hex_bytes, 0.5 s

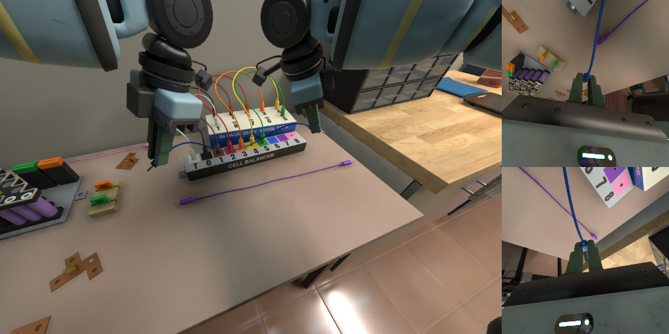R 143 208 349, 41 91 5, 15 -12 98, 11. L -163 203 239, -35 91 -21, 75 13 -65, 11. Base. Camera 1169, 0 70 72, 100 0 0

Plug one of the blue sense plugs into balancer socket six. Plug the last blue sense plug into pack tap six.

7CF98466795AA74B89FEDA3382652469FA6C465FF2800800800
